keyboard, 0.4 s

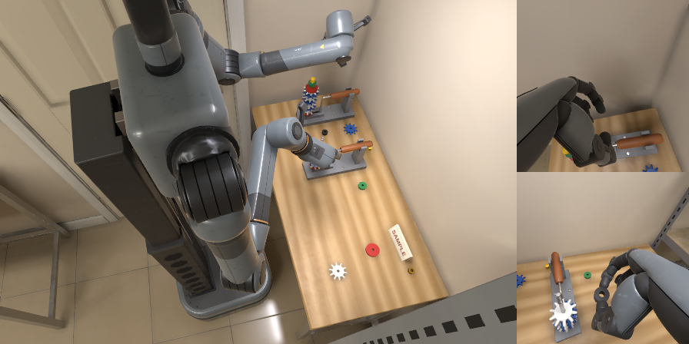R 174 898 562, 9 90 42, 89 12 -45, 8, tips 17 28 107, 25 62 109, 6 44 67, -13 42 60. L 252 862 913, 35 93 -10, 45 -26 -85, 17, tips 17 -23 108, 26 -69 109, 6 -44 75, -13 -40 66. Base. Camera 1129, -1 87 49, 100 2 0

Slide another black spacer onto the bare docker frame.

R> d6 r3 w37 e1 x8 thumb 0 2 -1 middle 0 1 -1 ring 0 0 -2
